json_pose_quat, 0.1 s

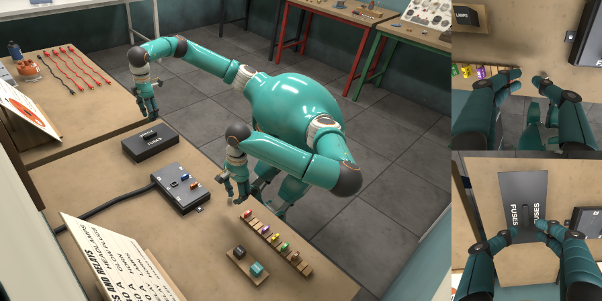R 562 -254 952, -1 8 -100, -17 98 8, 27, tips 0 -23 146, 12 22 147, -12 22 147. L 482 229 902, 0 7 -100, 14 -99 -7, 16, tips 0 17 145, 12 -16 146, -12 -16 147. Base. Camera 906 717 1641, -46 -60 -65, -82 57 6
{"right": {"position": [0.562, -0.254, 0.952], "rotation": [0.000, -0.085, 0.996, 0.039], "gripper": 0.027, "thumb": [0.000, -0.023, 0.146], "index": [0.012, 0.022, 0.147], "middle": [-0.012, 0.022, 0.147]}, "left": {"position": [0.482, 0.229, 0.902], "rotation": [0.036, -0.997, -0.069, -0.002], "gripper": 0.016, "thumb": [0.000, 0.017, 0.145], "index": [0.012, -0.016, 0.146], "middle": [-0.012, -0.016, 0.147]}, "base": [0.000, 0.000, 0.000]}

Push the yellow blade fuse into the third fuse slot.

{"left": {"position": [0.464, 0.278, 0.902], "rotation": [0.038, -0.997, -0.066, 0.001]}}
